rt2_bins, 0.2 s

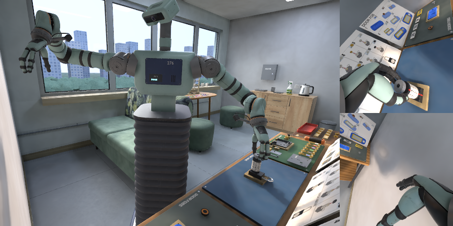R 357 -431 399, 0 0 -100, 100 0 0, 81, tips 13 -10 103, 18 89 104, 3 90 105. L 353 400 100, -1 -1 -100, -99 -11 1, 32, tips 13 -17 105, 20 -62 105, 5 -62 106. Base. Camera 989 58 421, -97 -2 -25, -3 100 4

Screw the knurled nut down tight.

0 128 128 128 128 128 128 0 128 128 128 128 128 128 128 128 128 129 128 128 128 127 211 152 128 128 128 128 128 128 128 128 128 128 128 128
